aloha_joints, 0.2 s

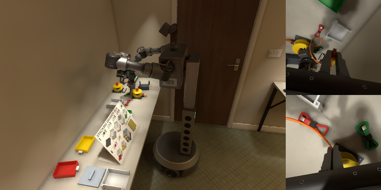R joints 83 11 -117 85 -54 -8 116, 534 -77 78, 10 11 -99, 75 -67 0, 2. L joints 111 22 -106 119 -67 -8 -63, 521 108 330, 35 -15 -92, 89 38 27, 13. Torso joints 848. Base. Camera -186 1339 1068, 32 -78 -54, -94 -33 -8
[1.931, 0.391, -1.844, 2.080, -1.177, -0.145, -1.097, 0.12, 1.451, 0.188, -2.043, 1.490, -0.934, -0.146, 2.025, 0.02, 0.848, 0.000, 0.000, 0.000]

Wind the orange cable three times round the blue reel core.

[1.873, 0.371, -1.866, 2.175, -1.197, -0.170, -0.781, 0.00, 1.452, 0.187, -2.043, 1.490, -0.935, -0.146, 2.025, 0.00, 0.847, 0.000, 0.000, 0.000]
